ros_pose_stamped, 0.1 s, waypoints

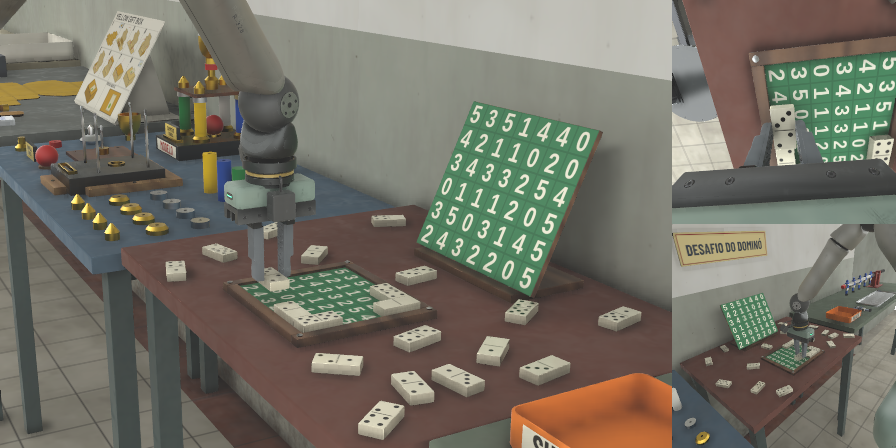R 512 6 53, 0 0 -100, 100 -1 0, 27. Base. Camera -6 -1122 475, 46 84 -28, 88 -48 0
pose: {position: {x: 0.5118, y: 0.0055, z: 0.0534}, orientation: {x: -0.712, y: -0.703, z: 0.000, w: 0.002}}
gripper: {position: 0.0269}
base: {forward: 0.0000, left: 0.0000, turn_left: 0.000}

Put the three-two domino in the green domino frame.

pose: {position: {x: 0.5095, y: -0.0069, z: 0.0494}, orientation: {x: -0.708, y: -0.706, z: 0.001, w: 0.001}}
gripper: {position: 0.0000}
base: {forward: 0.0000, left: 0.0006, turn_left: 0.000}
